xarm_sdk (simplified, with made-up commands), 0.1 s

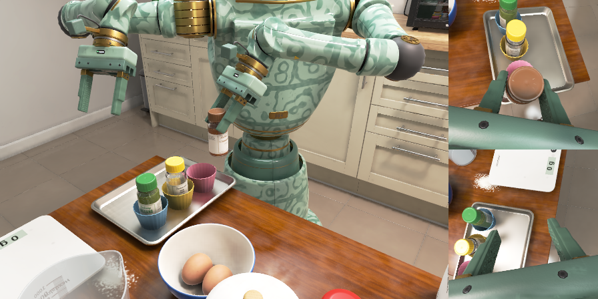R 438 -450 212, 52 -22 -83, -39 -92 0, 66. L 435 -213 157, 26 -60 -76, -92 -39 -2, 42. Camera 1115 -266 470, -87 9 -49, 11 99 -3
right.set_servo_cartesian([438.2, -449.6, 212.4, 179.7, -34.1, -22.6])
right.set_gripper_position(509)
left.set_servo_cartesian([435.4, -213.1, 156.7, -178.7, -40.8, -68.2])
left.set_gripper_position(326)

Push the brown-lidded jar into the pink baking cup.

right.set_servo_cartesian([438.1, -449.6, 212.5, 179.7, -34.1, -22.6])
left.set_servo_cartesian([439.1, -223.0, 154.2, -178.7, -40.9, -68.2])
left.set_gripper_position(249)
